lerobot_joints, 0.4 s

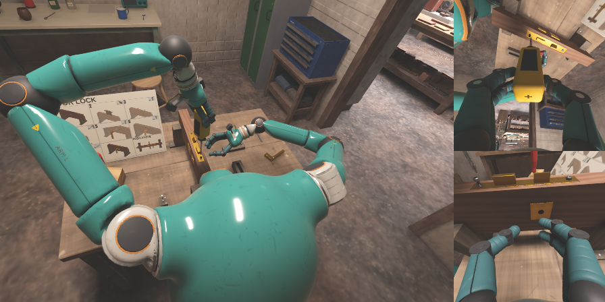R joints 45 61 -47 107 123 -45 25, 414 -70 144, 2 90 -43, 100 -2 0, 30, tips 0 -24 145, 12 23 147, -12 23 146. L joints 120 56 -67 113 -62 80 108, 339 -1 402, 12 -32 -94, 94 34 0, 36, tips 0 27 145, 12 -27 147, -12 -26 147. Torso joints 484. Base. Camera -170 162 856, 58 -31 -75, -35 -93 11
{"right_j1.pos": 45.1, "right_j2.pos": 61.3, "right_j3.pos": -46.7, "right_j4.pos": 107.2, "right_j5.pos": 123.1, "right_j6.pos": -44.7, "right_j7.pos": 25.2, "right_grip.pos": 24, "right_thumb_x.pos": 0.0, "right_thumb_y.pos": -24.2, "right_thumb_z.pos": 145.3, "right_index_x.pos": 11.5, "right_index_y.pos": 23.1, "right_index_z.pos": 146.6, "right_middle_x.pos": -11.5, "right_middle_y.pos": 23.0, "right_middle_z.pos": 146.4, "left_j1.pos": 119.9, "left_j2.pos": 56.0, "left_j3.pos": -66.6, "left_j4.pos": 112.7, "left_j5.pos": -61.9, "left_j6.pos": 79.5, "left_j7.pos": 108.1, "left_grip.pos": 28, "left_thumb_x.pos": 0.0, "left_thumb_y.pos": 26.5, "left_thumb_z.pos": 145.5, "left_index_x.pos": 11.5, "left_index_y.pos": -27.1, "left_index_z.pos": 146.6, "left_middle_x.pos": -11.5, "left_middle_y.pos": -25.9, "left_middle_z.pos": 146.6, "t1.pos": 483.7, "forward.pos": 0.0, "left.pos": 0.0, "turn_left.pos": 0.0}

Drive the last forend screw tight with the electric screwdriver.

{"right_j1.pos": 45.0, "right_j2.pos": 61.1, "right_j3.pos": -46.8, "right_j4.pos": 107.0, "right_j5.pos": 123.1, "right_j6.pos": -44.8, "right_j7.pos": 25.1, "right_grip.pos": 24, "right_thumb_x.pos": 0.0, "right_thumb_y.pos": -23.8, "right_thumb_z.pos": 145.2, "right_index_x.pos": 11.5, "right_index_y.pos": 23.2, "right_index_z.pos": 146.5, "right_middle_x.pos": -11.5, "right_middle_y.pos": 22.9, "right_middle_z.pos": 146.9, "left_j1.pos": 119.3, "left_j2.pos": 55.6, "left_j3.pos": -66.9, "left_j4.pos": 112.1, "left_j5.pos": -61.1, "left_j6.pos": 80.0, "left_j7.pos": 107.7, "left_grip.pos": 17, "left_thumb_x.pos": 0.0, "left_thumb_y.pos": 2.5, "left_thumb_z.pos": 136.2, "left_index_x.pos": 11.5, "left_index_y.pos": -7.5, "left_index_z.pos": 140.9, "left_middle_x.pos": -11.5, "left_middle_y.pos": -8.0, "left_middle_z.pos": 140.6, "t1.pos": 483.9, "forward.pos": -0.1, "left.pos": 0.0, "turn_left.pos": 0.0}
